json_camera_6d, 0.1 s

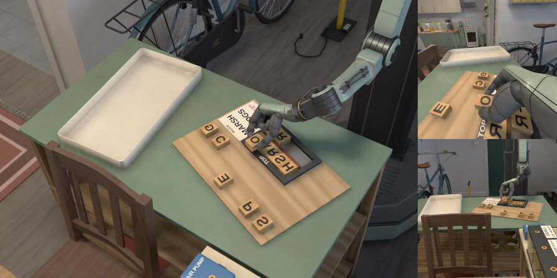R 145 -2 1663, -46 78 42, -53 -62 58, 18, tips 19 29 148, 20 80 150, 8 54 76, -14 51 67. Camera 2130, -6 -66 -75
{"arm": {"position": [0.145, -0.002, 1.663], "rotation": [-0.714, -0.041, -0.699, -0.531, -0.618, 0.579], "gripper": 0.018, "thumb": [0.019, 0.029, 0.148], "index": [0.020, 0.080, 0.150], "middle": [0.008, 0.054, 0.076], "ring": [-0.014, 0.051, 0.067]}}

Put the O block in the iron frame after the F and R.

{"arm": {"position": [0.198, -0.003, 1.661], "rotation": [-0.716, -0.039, -0.697, -0.531, -0.618, 0.580], "gripper": 0.003, "thumb": [0.020, 0.039, 0.146], "index": [0.021, 0.071, 0.148], "middle": [0.008, 0.055, 0.076], "ring": [-0.014, 0.052, 0.067]}}
